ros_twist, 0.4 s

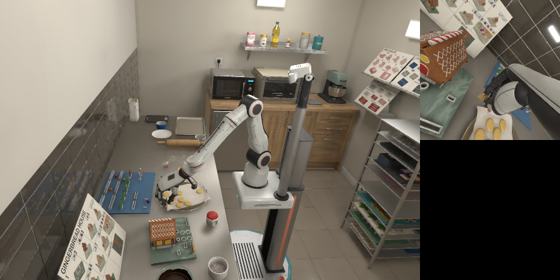R 601 187 91, 7 -14 -99, 100 7 6, 1, tips 21 56 177, 34 78 178, 9 78 178, -14 61 80, -31 59 72. Base. Camera 558 1387 1100, -12 -88 -46, -99 11 6

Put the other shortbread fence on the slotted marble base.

twist: {linear: {x: -0.182, y: 0.146, z: -0.028}, angular: {x: 0.00, y: -0.01, z: 0.08}}
gripper: {position: 0.000}
thumb: {thumb_x: 0.000, thumb_y: 0.000, thumb_z: 0.000}
index: {index_x: 0.000, index_y: 0.000, index_z: 0.000}
middle: {middle_x: 0.000, middle_y: 0.000, middle_z: 0.000}
ring: {ring_x: 0.000, ring_y: 0.000, ring_z: 0.000}
little: {little_x: 0.000, little_y: 0.000, little_z: 0.000}
cmd_vel: {linear: {x: 0.000, y: 0.000}, angular: {z: 0.000}}
